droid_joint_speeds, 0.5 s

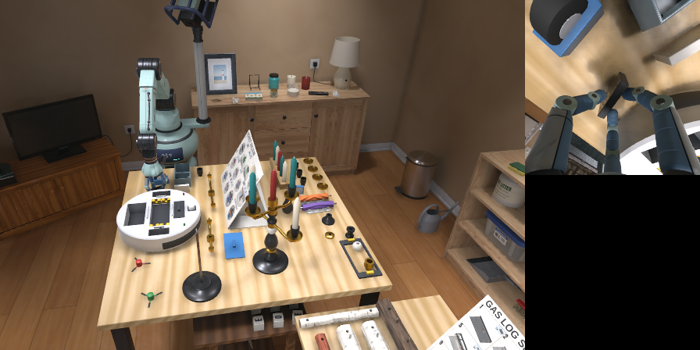R joints 6 38 99 1 39 -31, 512 -59 44, -1 0 -100, 91 40 -1, 29, tips 0 -19 147, 21 12 147, -21 12 147. Torso joints 319. Base. Camera 2087 140 1080, -83 17 -53, 19 98 2

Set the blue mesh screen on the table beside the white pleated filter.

[-0.02, -0.39, 0.21, 0.00, 0.18, 0.14, 0.79, 0.000, 0.000, 0.000, 0.000, 0.000, 0.000, 0.000, 0.000, 0.000, 0.000, 0.000, 0.000, 0.000]
